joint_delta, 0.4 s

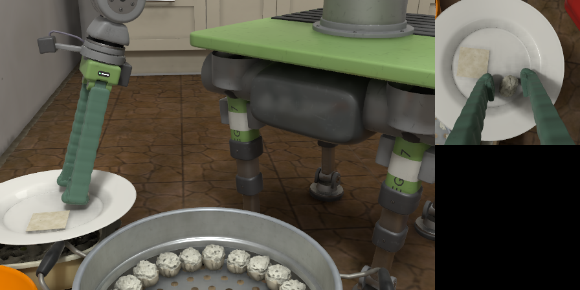R joints 24 117 51 1 -6 1, 589 -236 302, 28 -13 -95, -45 -90 -1, 48. Torso joints 13. Camera 995 437 682, -70 -60 -38, -65 76 0

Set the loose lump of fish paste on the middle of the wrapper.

R499508489522499479471
